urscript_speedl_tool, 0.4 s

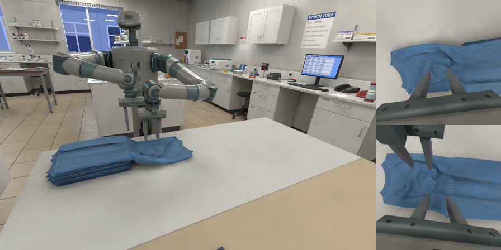R -280 407 917, 7 98 -18, -93 0 -36, 50. L -170 426 845, -7 99 15, -91 0 -42, 50. Base. Camera 555, 1 38 92, 100 -4 0

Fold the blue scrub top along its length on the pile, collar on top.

speedl(in_tool([-0.026, -0.089, 0.034, 0.02, -0.04, -0.09]), a=5) # right
rq_move(155) # right
speedl(in_tool([-0.005, 0.007, 0.012, 0.00, 0.00, 0.00]), a=5) # left
rq_move(155) # left
set_base([0.000, 0.000, 0.000])
